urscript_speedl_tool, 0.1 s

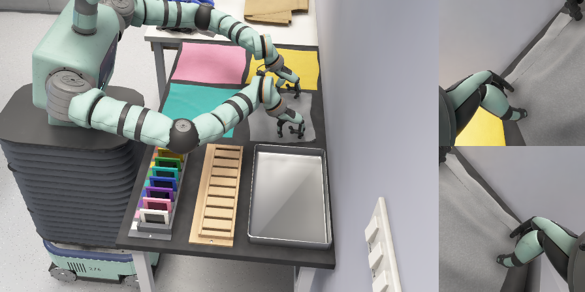R 216 960 1037, 0 100 0, 100 0 -10, 29, tips 13 11 104, 13 68 106, 5 37 62. L 228 960 1235, 0 100 0, -100 0 10, 28, tips 13 -11 105, 13 -67 105, 5 -37 62. Base. Camera 973, 0 70 72, 100 0 0

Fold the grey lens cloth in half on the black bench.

speedl(in_tool([0.003, 0.003, 0.010, 0.00, 0.00, 0.00]), a=5) # right
rq_move(164) # right
set_thumb([0.000, 0.000, 0.000]) # right
set_index([0.000, 0.000, 0.000]) # right
set_middle([0.000, 0.000, 0.000]) # right
speedl(in_tool([0.000, -0.002, 0.011, 0.00, 0.00, 0.00]), a=5) # left
rq_move(164) # left
set_thumb([0.000, 0.000, 0.000]) # left
set_index([0.000, 0.000, 0.000]) # left
set_middle([0.000, 0.000, 0.000]) # left
set_base([0.000, 0.000, 0.00])
